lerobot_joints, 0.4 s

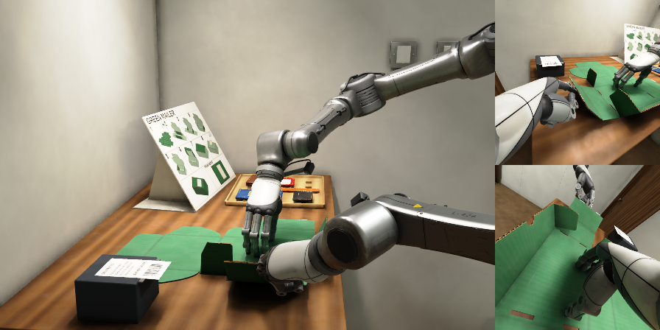R joints 60 39 -76 91 82 -40 -20, 642 -42 18, 1 1 -100, 21 98 1, 81, tips 11 2 133, 25 99 135, 7 100 135, -11 100 131. L joints 14 61 -35 115 66 -34 43, 562 251 61, -10 -63 -77, -99 15 0, 0, tips 27 -86 101, 32 -118 131, 5 -43 70, -11 -40 64. Torso joints 779. Base. Camera 538 1118 463, 12 -97 -22, -99 -13 -1
{"right_j1.pos": 60.0, "right_j2.pos": 39.2, "right_j3.pos": -76.2, "right_j4.pos": 91.0, "right_j5.pos": 81.9, "right_j6.pos": -39.8, "right_j7.pos": -20.5, "right_grip.pos": 79, "right_thumb_x.pos": 10.7, "right_thumb_y.pos": 2.0, "right_thumb_z.pos": 133.3, "right_index_x.pos": 25.1, "right_index_y.pos": 99.2, "right_index_z.pos": 135.1, "right_middle_x.pos": 6.6, "right_middle_y.pos": 100.0, "right_middle_z.pos": 134.9, "right_ring_x.pos": -11.3, "right_ring_y.pos": 100.2, "right_ring_z.pos": 131.3, "left_j1.pos": 14.5, "left_j2.pos": 61.0, "left_j3.pos": -35.1, "left_j4.pos": 114.6, "left_j5.pos": 65.9, "left_j6.pos": -34.2, "left_j7.pos": 42.7, "left_grip.pos": 0, "left_thumb_x.pos": 27.3, "left_thumb_y.pos": -85.7, "left_thumb_z.pos": 101.3, "left_index_x.pos": 31.5, "left_index_y.pos": -117.7, "left_index_z.pos": 131.4, "left_middle_x.pos": 5.4, "left_middle_y.pos": -43.3, "left_middle_z.pos": 70.1, "left_ring_x.pos": -10.8, "left_ring_y.pos": -40.2, "left_ring_z.pos": 63.7, "t1.pos": 779.2, "forward.pos": 0.0, "left.pos": 0.0, "turn_left.pos": 0.0}

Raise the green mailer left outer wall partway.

{"right_j1.pos": 59.8, "right_j2.pos": 38.5, "right_j3.pos": -76.6, "right_j4.pos": 89.8, "right_j5.pos": 82.5, "right_j6.pos": -40.1, "right_j7.pos": -21.3, "right_grip.pos": 75, "right_thumb_x.pos": 11.7, "right_thumb_y.pos": 8.1, "right_thumb_z.pos": 134.5, "right_index_x.pos": 25.2, "right_index_y.pos": 99.2, "right_index_z.pos": 135.1, "right_middle_x.pos": 6.5, "right_middle_y.pos": 104.1, "right_middle_z.pos": 136.7, "right_ring_x.pos": -11.3, "right_ring_y.pos": 99.5, "right_ring_z.pos": 131.3, "left_j1.pos": 20.1, "left_j2.pos": 59.0, "left_j3.pos": -36.5, "left_j4.pos": 121.4, "left_j5.pos": 56.2, "left_j6.pos": -44.8, "left_j7.pos": 51.1, "left_grip.pos": 0, "left_thumb_x.pos": 27.6, "left_thumb_y.pos": -84.9, "left_thumb_z.pos": 102.2, "left_index_x.pos": 31.2, "left_index_y.pos": -118.3, "left_index_z.pos": 131.3, "left_middle_x.pos": 5.5, "left_middle_y.pos": -43.3, "left_middle_z.pos": 68.6, "left_ring_x.pos": -10.8, "left_ring_y.pos": -40.3, "left_ring_z.pos": 63.6, "t1.pos": 778.5, "forward.pos": -0.1, "left.pos": 0.0, "turn_left.pos": 0.0}
